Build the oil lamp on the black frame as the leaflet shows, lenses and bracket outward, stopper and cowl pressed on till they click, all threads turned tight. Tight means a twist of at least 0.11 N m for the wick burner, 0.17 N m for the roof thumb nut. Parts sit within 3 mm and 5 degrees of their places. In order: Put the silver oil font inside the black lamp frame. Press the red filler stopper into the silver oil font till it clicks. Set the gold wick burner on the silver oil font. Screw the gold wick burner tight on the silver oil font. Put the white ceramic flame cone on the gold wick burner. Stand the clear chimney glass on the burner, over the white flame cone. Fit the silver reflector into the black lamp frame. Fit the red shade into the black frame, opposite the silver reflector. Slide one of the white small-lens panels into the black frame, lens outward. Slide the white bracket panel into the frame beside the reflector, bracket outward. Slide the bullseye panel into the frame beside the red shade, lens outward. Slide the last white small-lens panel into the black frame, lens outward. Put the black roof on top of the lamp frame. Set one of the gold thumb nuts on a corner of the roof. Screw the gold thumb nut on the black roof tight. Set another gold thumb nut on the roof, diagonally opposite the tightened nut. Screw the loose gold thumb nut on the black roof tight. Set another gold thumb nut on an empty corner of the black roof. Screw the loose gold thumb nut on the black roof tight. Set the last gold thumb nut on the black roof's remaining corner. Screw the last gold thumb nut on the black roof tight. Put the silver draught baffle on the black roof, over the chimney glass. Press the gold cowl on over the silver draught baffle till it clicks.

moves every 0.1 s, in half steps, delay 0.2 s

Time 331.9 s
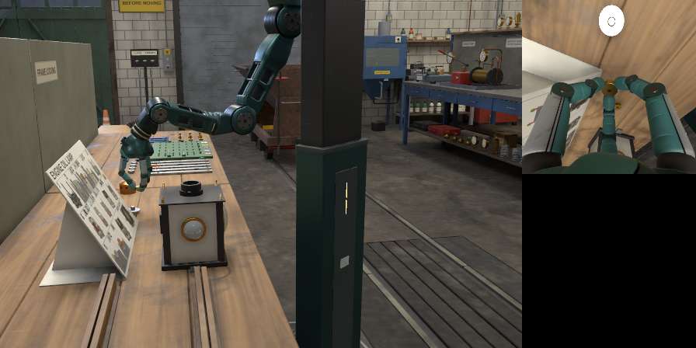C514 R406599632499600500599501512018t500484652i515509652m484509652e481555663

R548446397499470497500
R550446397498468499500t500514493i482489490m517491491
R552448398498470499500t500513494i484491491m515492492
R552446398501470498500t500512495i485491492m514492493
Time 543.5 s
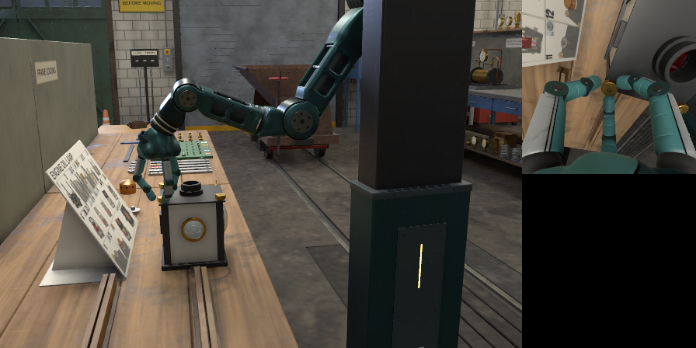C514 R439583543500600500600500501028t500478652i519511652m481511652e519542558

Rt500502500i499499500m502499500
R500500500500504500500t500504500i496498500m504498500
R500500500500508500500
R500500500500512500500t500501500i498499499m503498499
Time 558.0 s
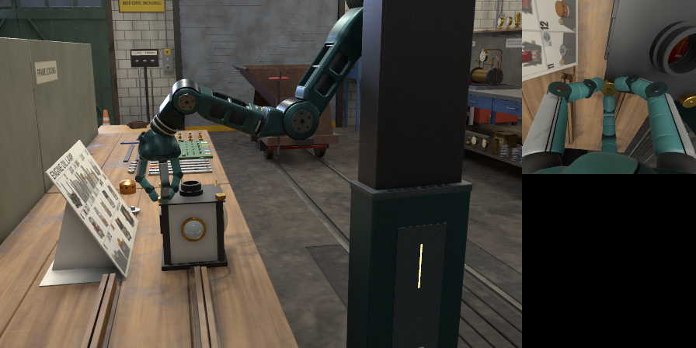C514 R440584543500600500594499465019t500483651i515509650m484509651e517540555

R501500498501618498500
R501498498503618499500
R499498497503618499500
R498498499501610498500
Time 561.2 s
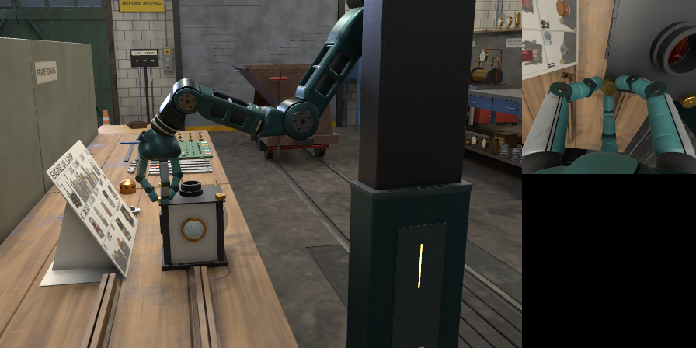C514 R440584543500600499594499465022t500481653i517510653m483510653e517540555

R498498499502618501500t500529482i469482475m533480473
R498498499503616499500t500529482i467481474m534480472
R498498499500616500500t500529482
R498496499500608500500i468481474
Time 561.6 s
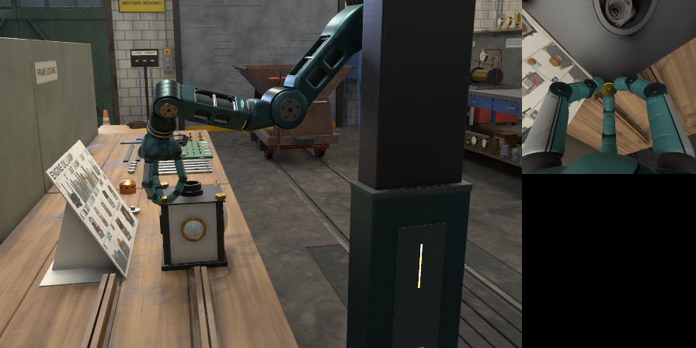C514 R440584543500600500532500405017t500483651i515508651m485509651e505528548

R499496502501568498500
R499496502500524500500
hold
hold
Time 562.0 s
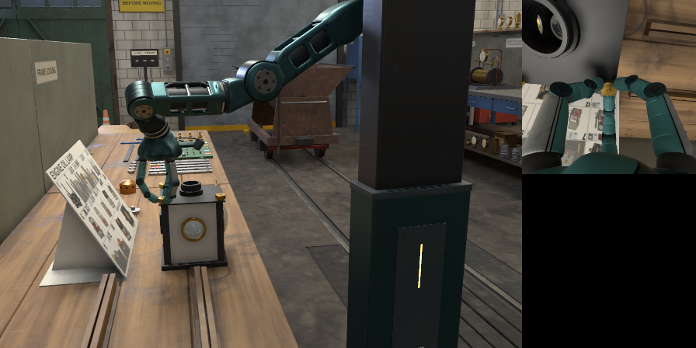C514 R440584543500600501470501405017t500483651i515508651m485509651e497517547

hold
hold
R500496500500498500500t500515492i482489489m519488489
R500496500500492500500t500501500i499500500m501500500
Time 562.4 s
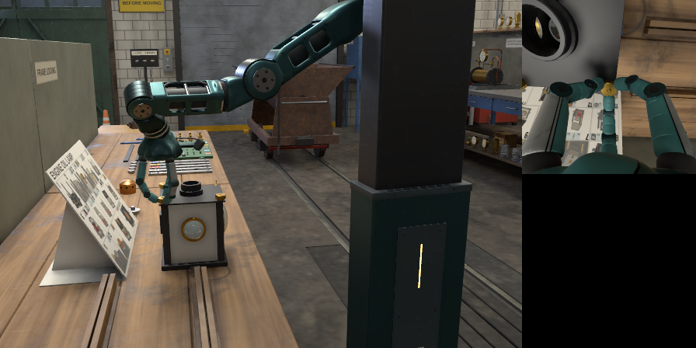C514 R440584543500600500470500405017t500483651i515508651m485509651e497517547

R500496500500488500500t500499500i501500500m499500500
R500496500500478500500t500499500i501500500m499501500
R500498500498440499500t500499499i501500499m499501499
R501502498498402499500t500498499m499501499
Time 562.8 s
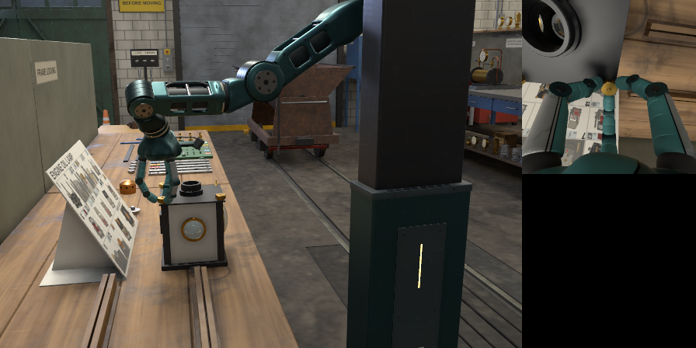C514 R440584543500600500480500402022t500481652i517510652m483510652e498519547

R503502499500386500500i500500499
R502500501501392503500
R501500503501432503500
hold
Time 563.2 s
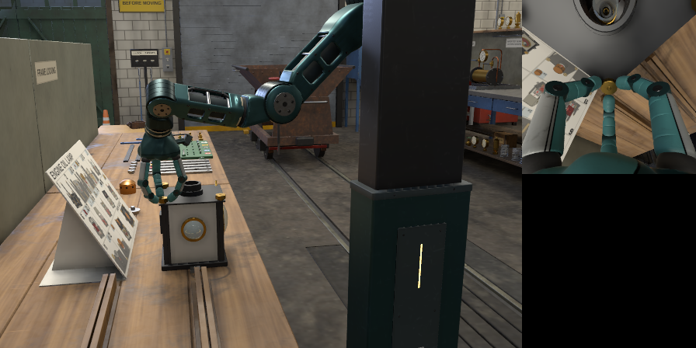C514 R439584543500600500555500416025t500479651i518510651m482510651e511534550

Rt500499501i501500501m499501501
R500502500500500500500t500498501i502501501m498501501
hold
hold
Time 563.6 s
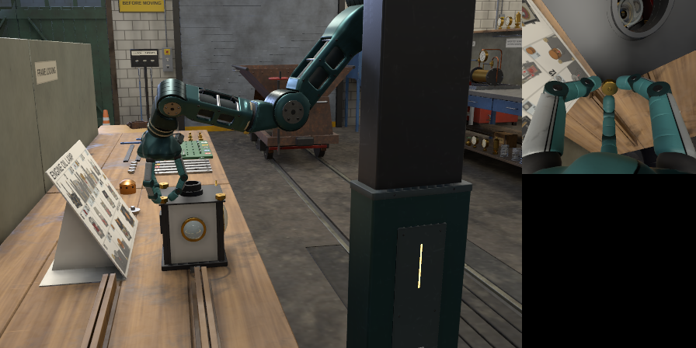C514 R439584543500600500563500423027t500478652i519511652m481511652e512535551

R503500499500504500500t500502501i499499501m501499501
R503500499500508500500t500504501i497498501m503498501
R500500500500514500500t500505500i496498500
R500500500500524500500t500505500i495497500m505497500
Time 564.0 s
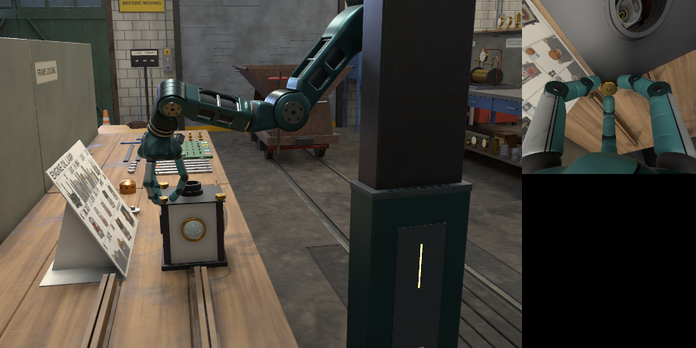C514 R440584543500600500560500420024t500480653i518510653m482510653e512535551

R500500500498560499500t500506497i492496496m508496496
R501500498498596499500t500514493i483490490m518490490
R498500499501614498500t500520489i476486484m524486484
R498498499501608498500t500520489
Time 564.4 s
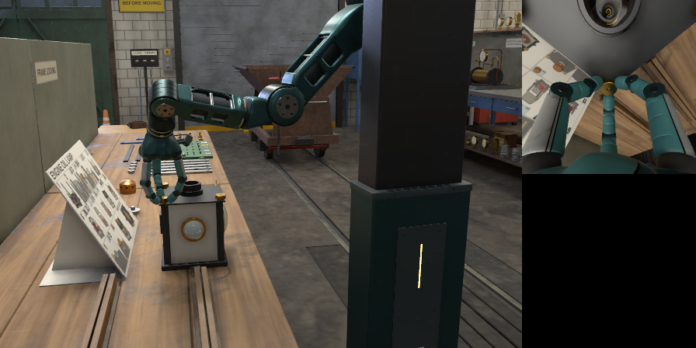C514 R440584543500600499522499402019t500482652i515509652m484509652e506529548

R500496500503568499500t500524486i473484480m528484480
R501496503500526500500t500528483i468482475m532482475
Rt500529481i466480472m534480472
R502496501500502500500
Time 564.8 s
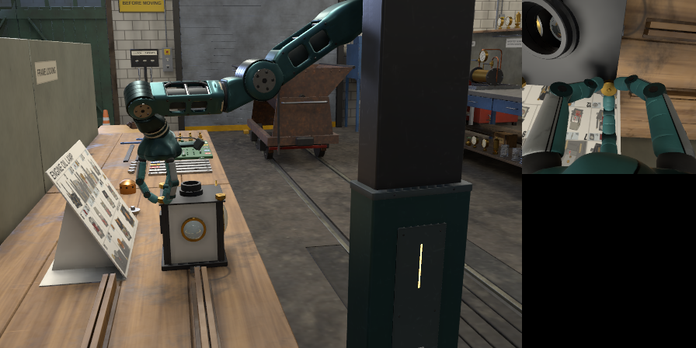C514 R440584543500600500471500404018t500483652i515509652m485509652e497517547

Ri466480471
R500496500
hold
hold
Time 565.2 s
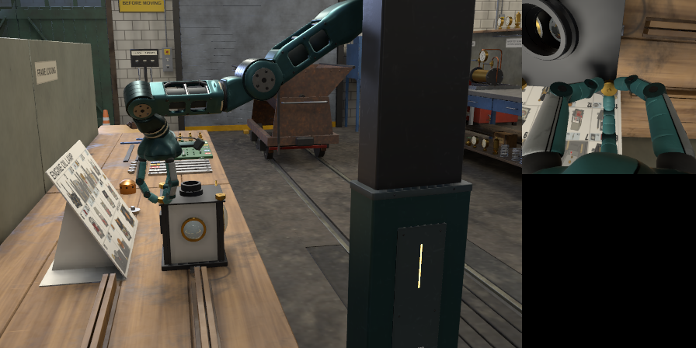C514 R440584543501600500471500404017t500483651i515509651m485509652e496517547

hold
hold
R500494500
R498492499
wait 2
Rt500518490i477487485m522487485
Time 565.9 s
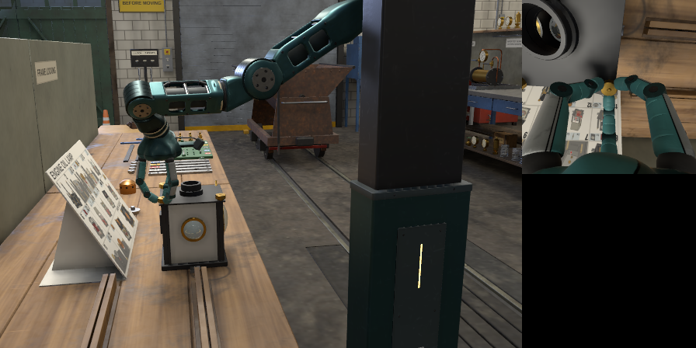C514 R440584543501600500471500404017t500483652i515509652m485509652e496517547

R498490499t500503498i496497498m504497498
Rt500499500i501500500m499500500
R498488499499500502500t500499500m499501500
R500484500500486500500t500499500i501500500m498501500
R504482502501472498500t500498500i502501500m497502500
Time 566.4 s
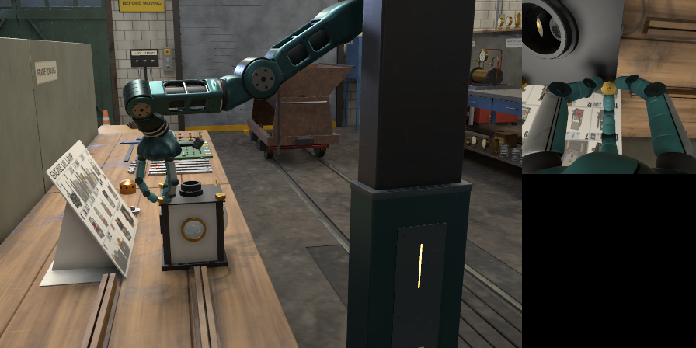C514 R439583543500600500470500404021t500481652i517510652m485509652e496517547

R504478502500468500500t500496500i504502500m496502500
R504478502500470500500t500496500i504502500m496502500
R503488499501480498500
Rm498501501
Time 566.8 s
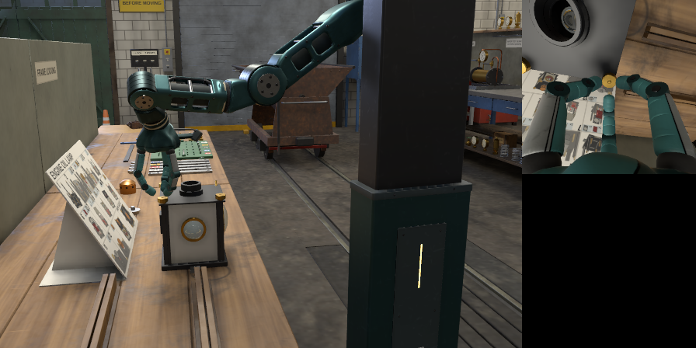C514 R439578543500600500490500401027t500478652i519511652m481511652e500522547

R500500500
hold
R500496500499498502500t500498500i502501500m499501500
R500480500499482502500
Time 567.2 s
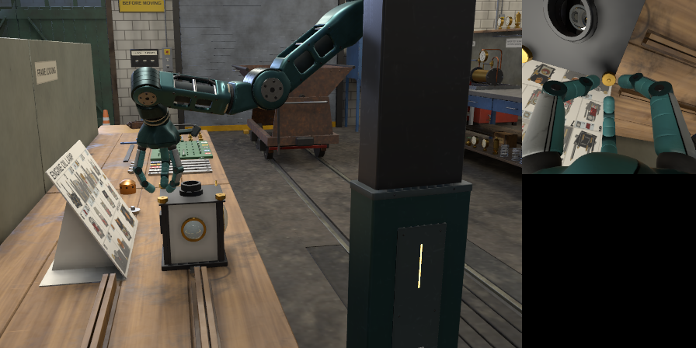C514 R440577543501600500496500400031t500476652i521512652m479512653e501523547

R500462500500462500500
R502454501500446500500
R502456501500440500500
R502462501502444501500
